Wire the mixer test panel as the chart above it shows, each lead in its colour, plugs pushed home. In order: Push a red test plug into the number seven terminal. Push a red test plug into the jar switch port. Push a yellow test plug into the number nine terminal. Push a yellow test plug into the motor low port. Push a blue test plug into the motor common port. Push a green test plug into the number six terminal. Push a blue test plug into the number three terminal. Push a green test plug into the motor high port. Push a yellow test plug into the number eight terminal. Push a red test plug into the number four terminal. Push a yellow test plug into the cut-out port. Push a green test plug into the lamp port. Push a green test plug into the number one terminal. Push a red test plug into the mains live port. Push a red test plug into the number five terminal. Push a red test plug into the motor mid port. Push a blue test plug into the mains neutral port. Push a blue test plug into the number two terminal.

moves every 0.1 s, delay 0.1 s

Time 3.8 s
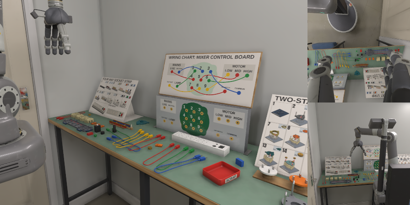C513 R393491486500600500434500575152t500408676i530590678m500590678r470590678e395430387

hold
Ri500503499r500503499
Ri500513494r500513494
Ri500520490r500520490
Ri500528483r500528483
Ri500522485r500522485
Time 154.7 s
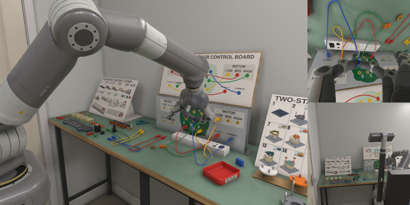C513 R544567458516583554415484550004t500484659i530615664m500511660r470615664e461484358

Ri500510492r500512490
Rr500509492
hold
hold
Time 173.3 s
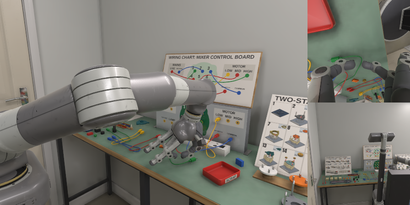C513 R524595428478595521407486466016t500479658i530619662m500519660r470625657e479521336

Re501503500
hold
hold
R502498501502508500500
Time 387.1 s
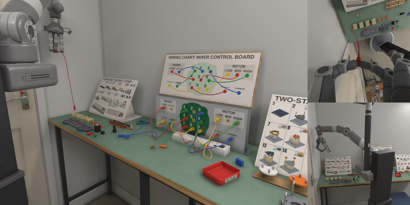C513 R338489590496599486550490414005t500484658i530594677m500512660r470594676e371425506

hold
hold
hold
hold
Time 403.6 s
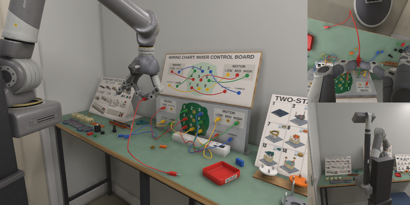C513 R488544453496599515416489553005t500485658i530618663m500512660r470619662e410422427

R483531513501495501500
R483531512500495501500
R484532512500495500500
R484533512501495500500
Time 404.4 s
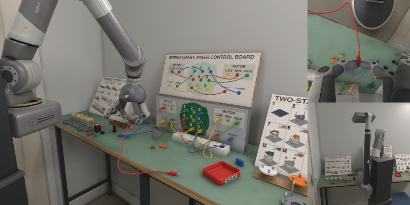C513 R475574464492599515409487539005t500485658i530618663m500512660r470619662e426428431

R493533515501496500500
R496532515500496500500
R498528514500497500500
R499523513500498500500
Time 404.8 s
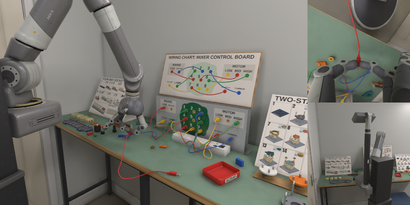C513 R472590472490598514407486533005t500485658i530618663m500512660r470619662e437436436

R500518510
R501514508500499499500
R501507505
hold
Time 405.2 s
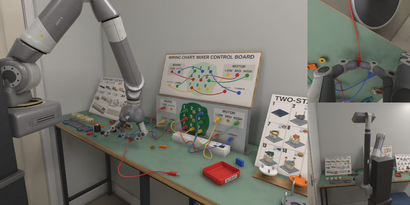C513 R472597475490599514406486532005t500485658i530618663m500512660r470619662e442440439

hold
hold
R503504503500499500500
R506508506500498499500
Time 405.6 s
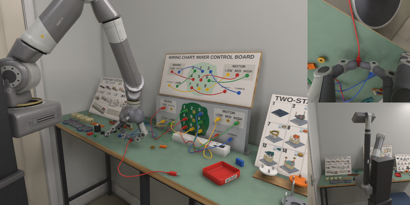C513 R472597475491599514406487531005t500485658i530618663m500512660r470619662e443441439

R507510507500497498500
R506510506
R504509504500499499500
R502508502
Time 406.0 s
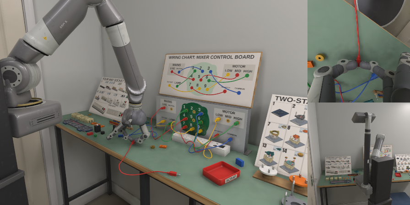C513 R475601478492599514405488528005t500485658i530618663m500512660r470619662e446445442

R501504501
hold
hold
Rt500504498i500501499m500493497r500502498
Rt500499500i500499500m500499500r500499500
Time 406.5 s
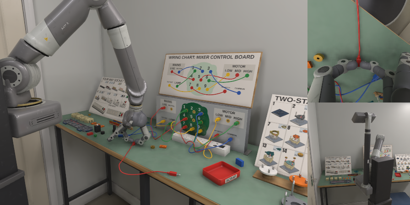C513 R475602479492599514405489528005t500485657i530618663m500513660r470619661e447445442

Rt500498500i500500501m500501500r500499500
Rt500497500i500502499m500503500r500500501
Rt500496500m500505500
Rt500496500
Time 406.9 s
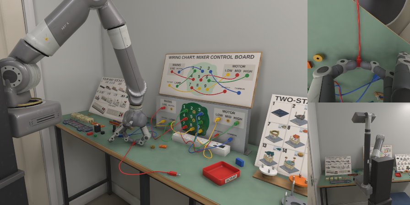C513 R475603479492599514405489528011t500482657i530617663m500516660r470620661e447445442

Rm500503500
Rr500499500
hold
Ri500502498r500502498
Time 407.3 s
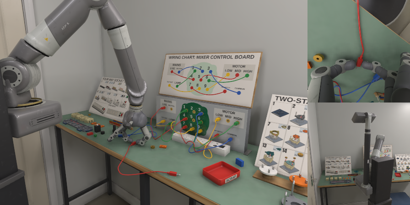C513 R475603479492599514405489528015t500480657i530618662m500518660r470618662e447445442

R499500499503500499500i500504497r500505496
R498500497509501497500i500505496r500505496
R499500495513502496500t500500501i500504497r500504497
R499500494513502496500i500502498
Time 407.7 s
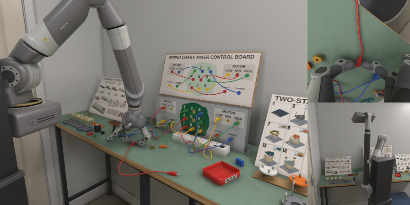C513 R475603478496597524405489528016t500479657i530624658m500518660r470623658e450446431

R499500496513501496500
R499500497513501496500
R499500496513501496500i500503497
R499500495514501496500
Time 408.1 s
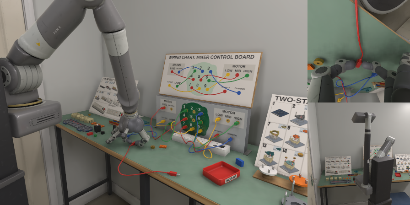C513 R474603476503590544405489528016t500480658i530622660m500518660r470625657e453452406

R498500496515502496500i500504496
R500499497511501496500
Ri500504496
R500500501502500499500
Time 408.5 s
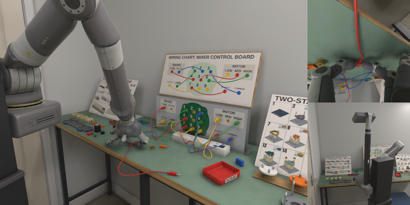C513 R475602475507584554404490528016t500480658i530622660m500518660r470624657e453462386

hold
hold
R499500500500504501500
R497500500500510501500
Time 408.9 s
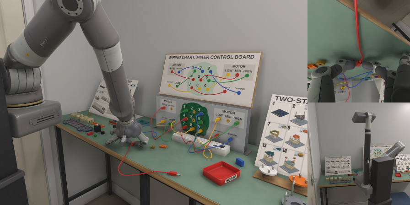C513 R474602475508583555405489530016t500480658i530622660m500518660r470624657e453463385

R496500498500513500500e499497501
R496499498500513500500e499496504
R497500500501509500500e500496505
R499500500500504500500
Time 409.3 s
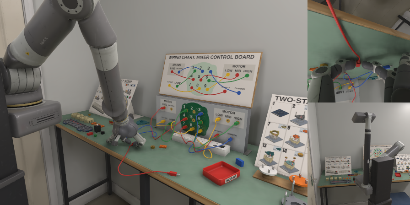C513 R473602475517583553412489546016t500480658i530622660m500518660r470624657e453461386

hold
hold
hold
R500500501
R500500502
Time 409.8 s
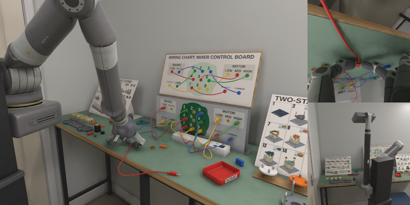C513 R473602475518583552413489547016t500480658i530622660m500518660r470624657e453461387

hold
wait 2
Rt500505500i500503497m500495500
hold
Rt500505500m500495500
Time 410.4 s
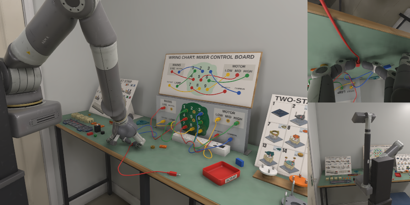C513 R473602475518583552413489547012t500481658i530621660m500516660r470624657e453461388

Rt500504500m500495500
Rt500504500m500495500
Rt500501498i500503497m500496498
Rt500502497i500502498m500496497r500497502
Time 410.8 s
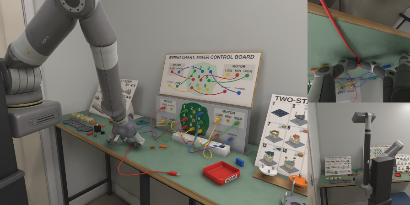C513 R473602475518583552413489547005t500484659i530621660m500513661r470624657e453460388

Rt500504497i500501499m500494497r500496503
Ri500500499r500495504
Rt500505498i500500499m500493497r500494505
R500498500i500501499m500492496r500494505
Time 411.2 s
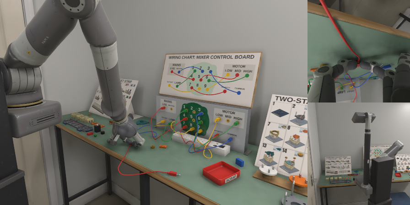C513 R473602475518583552413489547005t500484658i530617663m500512660r470620661e453461388

R500493500t500506497i500501499m500491495r500494504
R501487501500501500500m500490495r500495503
R502480501
R504473502500502500500t500507496i500502498m500489494r500497502
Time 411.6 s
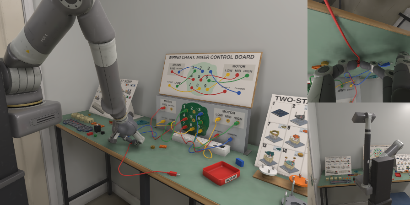C513 R473598476518583552413489548005t500484658i530614666m500512660r470612666e449455389

R506467502500503500500
R510461502501504500500t500508495i500503498m500487493r500497502
R514457501501504500500
R513462501500504500500t500509495i500503497m500486492r500497502
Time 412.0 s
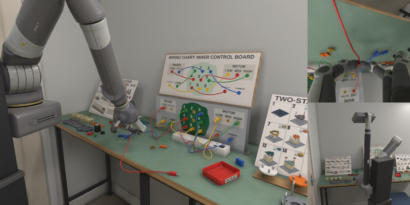C513 R477582476521583551416489553005t500484658i530612667m500512660r470610668e435442391

R509475501500503500500t500510494i500501499m500485491r500497502
R506485501i500499500r500496502
R506487500501501500500m500484490r500497502
R506487500501502500500t500511493i500502498m500483490r500497502
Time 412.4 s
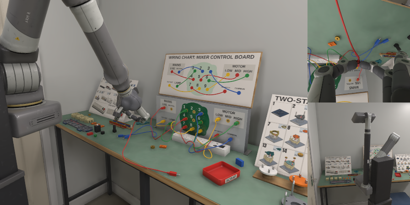C513 R481571476523583550418489556004t500484658i530609669m500512660r470606670e428436392

R505487500500502500500
R505486500500502500500t500512493i500504497m500482489r500497502e487488511
R508481500500502500500e481483521
R511473500500503499500t500513492i500504497m500481488r500496502e474479528
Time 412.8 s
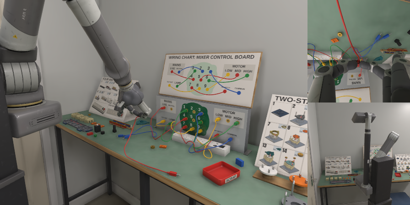C513 R484564476525583549420489559004t500484659i530607671m500512660r470603672e421431397

R510473502501503499500m500480487e475482526
R508478501501502500500t500514491i500503498m500479487r500496502e480487520
R505487500500501500500e488493511
R502495500500501500500i500503498m500478486r500497502
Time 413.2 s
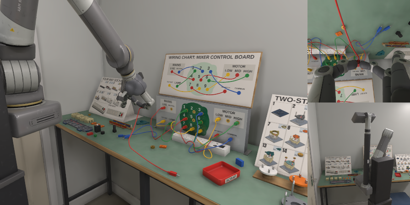C513 R487554477527583549422489561004t500485659i530606672m500512660r470599674e412425406

hold
Rt500515490i500502499m500478485r500497501
hold
hold
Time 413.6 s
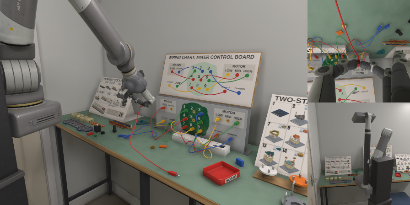C513 R488554477527583549422489562004t500484659i530607671m500512660r470595676e412425406

Ri500505496r500511494
Ri500506496r500513493
Ri500507494r500513493
Ri500509493r500513492
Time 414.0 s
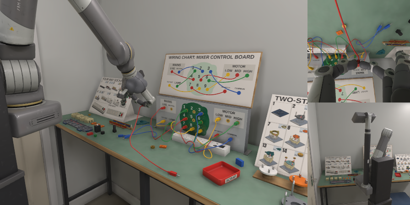C513 R488554477527583549422489562004t500484659i530613667m500512660r470607670e412425406

Ri500509493r500513491
Ri500511491r500512491
Rr500511491
Ri500504496
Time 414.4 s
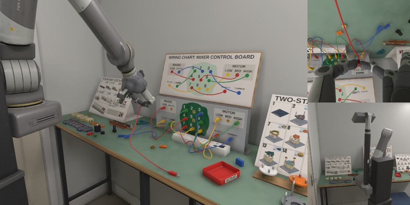C513 R488554477527583549422489562004t500484659i530624657m500512660r470622659e412425406

hold
hold
hold
hold
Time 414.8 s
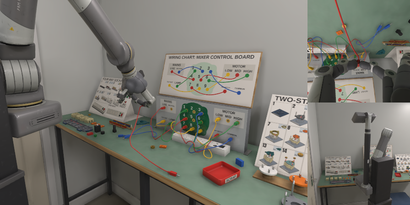C513 R488554477527583549422489562004t500484659i530623659m500512660r470625656e412425406

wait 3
R510500497499501499500
R521500495498502498500
R530501494497502498500
R536501493497503497500
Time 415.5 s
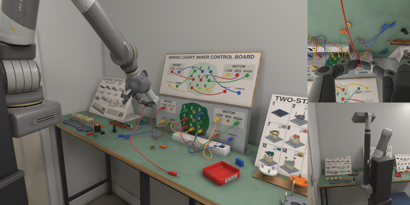C513 R498554474530584546423493564004t500484659i530623659m500512660r470625656e416426408

R541501493497503497500
R544502494497502497500
R544507501498500498500
R543511507499498499500
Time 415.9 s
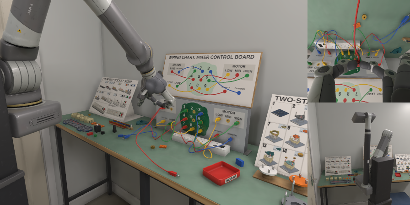C513 R515556473534584543424497565004t500484659i530623659m500512660r470625656e428430411

R542513510499497499500
R540516511499497499500
R532525513500498499500
R524533514
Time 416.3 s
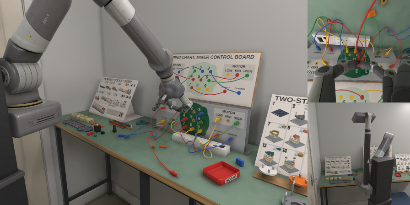C513 R532564478532584543421498562004t500484659i530623659m500512660r470625656e444441414

R518534515500500499500
R514531516
R512521515
R511511513
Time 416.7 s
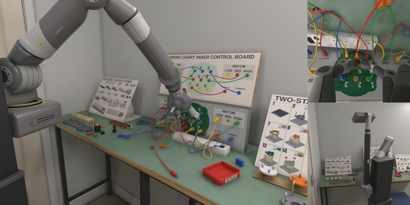C513 R540578486532584543421498561004t500484659i530623659m500512660r470625656e455452418

R506504507
hold
hold
hold
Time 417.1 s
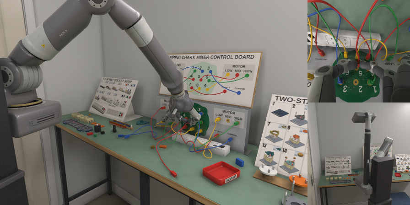C513 R541579487532584543421499562004t500484659i530623659m500512660r470625656e456453419

hold
R502500502
R504500503
R504500504500500501500
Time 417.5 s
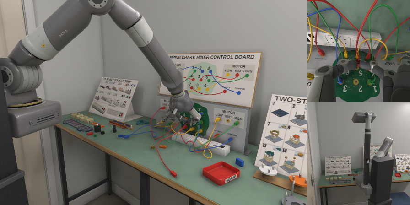C513 R542579487532584543421499562004t500484659i530623659m500512660r470625656e457454420

R504500504
R504499504
R503499503
R503500503
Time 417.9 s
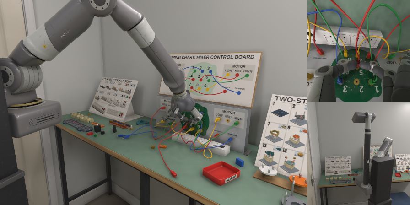C513 R543579489532584544421498562004t500484659i530623659m500512660r470625656e458455421

R503499503
R502499503
hold
hold
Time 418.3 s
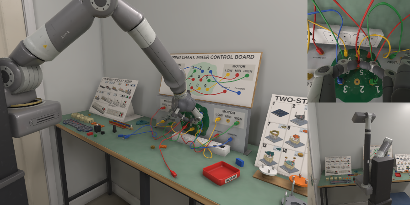C513 R544579489532584544422498562004t500484659i530623659m500512660r470625656e458455422

R504499505
R507500508
R508501510
R508501511
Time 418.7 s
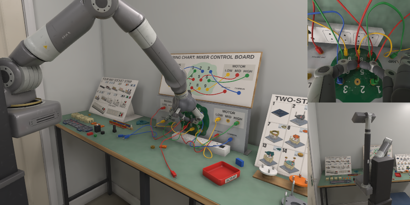C513 R545579490532584544422498562004t500485659i530623659m500512660r470625656e459456423

R508501510
hold
Ri500505496r500501499
hold
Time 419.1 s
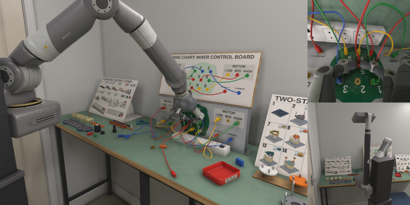C513 R546579491533584544422498562004t500485658i530624658m500512660r470626656e459456424

hold
R506501508i500501499
R507501509
R507501509
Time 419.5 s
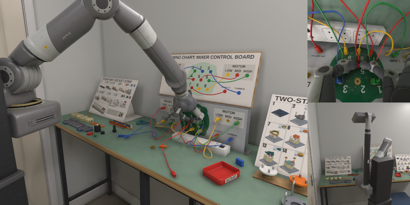C513 R546579491533584543422498563004t500485658i530626655m500513660r470626655e459457424

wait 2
R503500505t500494499i500498502m500507500r500498502
R500499502t500493499m500508500
R499498500t500492500m500510500
R498497499t500493501m500508501
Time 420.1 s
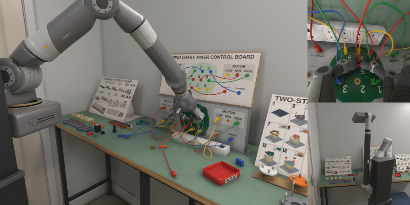C513 R546579491533584544422498562013t500481657i530625657m500517659r470625657e459456423

R494493493t500495501
R488488485
R479484476m500501500
R473485468t500500501m500498500
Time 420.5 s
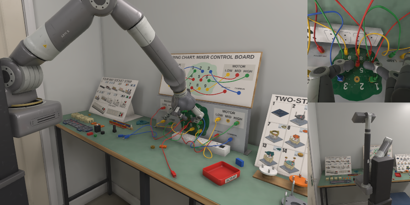C513 R542575487532584544421498562024t500476658i530625657m500523660r470624657e454450418

R471488463t500503500m500496500
R472490460e476485464
R475493457t500503500e477489463
R479496455500500501500e478493465
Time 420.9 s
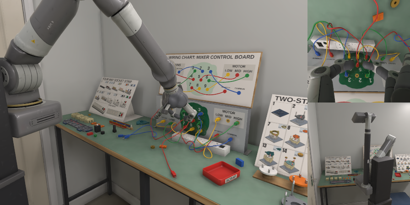C513 R530570470533584543421499562018t500478658i530625657m500519660r470624657e443443403

R482498454500501501500
R485500453500503501500
R487500457501509501500
R489499464501514501500
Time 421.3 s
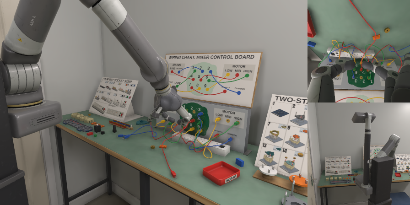C513 R522569447535584541426498567017t500479658i530625657m500519660r470624657e434441390

R491498475500517500500
R494498484500518500500
R497498490500518501500
R498498493500518501500
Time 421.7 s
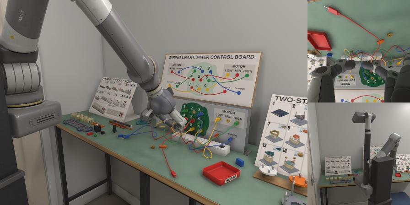C513 R519568438544584531447497585017t500479658i530625657m500519660r470624657e428436394

R497498494500518500500
R497497494500517500500
R498497494500517500500
R498498494500518500500
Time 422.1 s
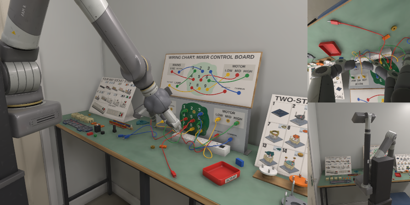C513 R519567435550584520468496595017t500479658i530625657m500519660r470624657e425431405

R498498494500518500500
R498498494500518500500
R498498494500517500500e497494533
R498498495500516500500e497496531
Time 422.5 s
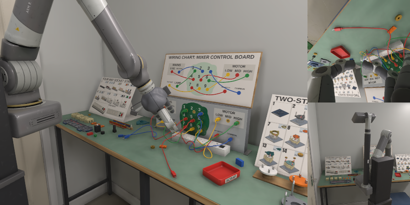C513 R518566432554584507496494600017t500479658i530625657m500519660r470624657e424428418

R498498494500516501500e497497531
R498498495500515500500e497499530
R498498495500516500500e498500529
R498499495499516500500e499501523
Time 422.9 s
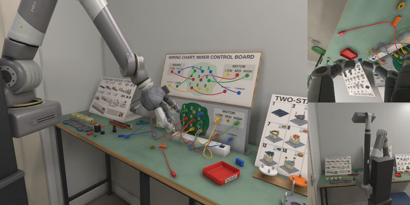C513 R517565430554584493522493597017t500479658i530625657m500519660r470624657e422427430

R499499494499517500500e500502518
R499499494500517500500e501502512
R498499494500518500500
R498499493500518500500
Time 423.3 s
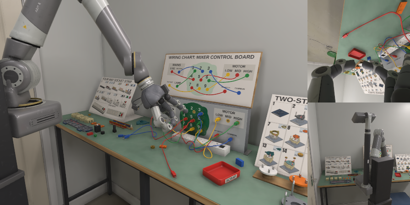C513 R517564427551584481544493590017t500479658i530625657m500519660r470624657e422427436

R498498494500518500500
R498498494500518500500
R499498494500518500500
R500499494500518499500
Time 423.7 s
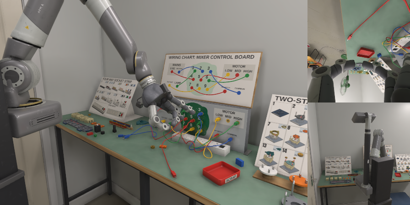C513 R516563424544584468567493574017t500479658i530625657m500519660r470624657e424428438

R499502494500518499500
R498508494500518500500
R499517494500517500500
R500532494500515500500
